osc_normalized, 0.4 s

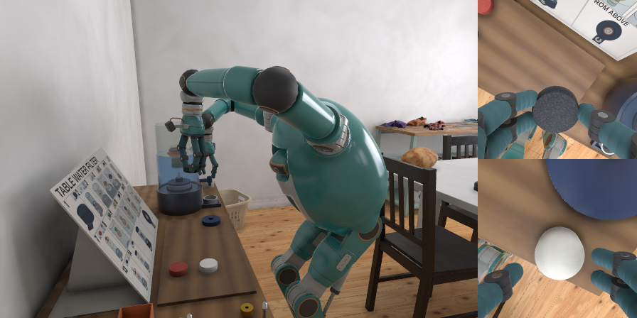R 393 -276 64, 0 0 -100, 53 -85 0, 63, tips 0 -41 146, 12 39 147, -12 39 147. L 483 175 218, 8 0 -100, 50 -87 4, 35, tips 0 26 145, 12 -25 146, -12 -26 147. Base. Camera 515 1054 438, -19 -95 -23, -98 20 -2

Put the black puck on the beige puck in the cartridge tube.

[0.000, 0.000, 0.000, 0.000, 0.000, 0.000, 0.00, 0.000, 0.000, 0.000, 0.000, 0.000, 0.000, 0.000, 0.000, 0.000, 0.055, -0.365, 0.447, -0.008, -0.052, -0.242, 0.68, 0.000, 0.000, 0.000, 0.000, 0.000, 0.000, 0.000, 0.000, 0.000, 0.000, 0.000, 0.000]
